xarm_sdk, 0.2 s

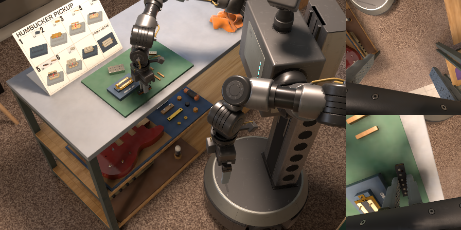R 544 -128 43, 0 0 -100, -49 87 0, 15. L 349 435 294, 0 0 -100, 0 100 0, 110. Camera 546 1049 1301, -6 -63 -78, -99 13 -3
right.set_servo_cartesian([544.0, -128.3, 43.3, 179.9, 0.0, -150.6])
right.set_gripper_position(113)
left.set_servo_cartesian([349.1, 435.3, 293.8, -180.0, 0.0, -180.0])
left.set_gripper_position(850)

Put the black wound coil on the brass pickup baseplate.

right.set_servo_cartesian([575.1, -143.7, 75.6, 179.9, 0.0, -147.2])
right.set_gripper_position(72)
left.set_servo_cartesian([348.9, 435.4, 293.8, -180.0, 0.0, -179.9])
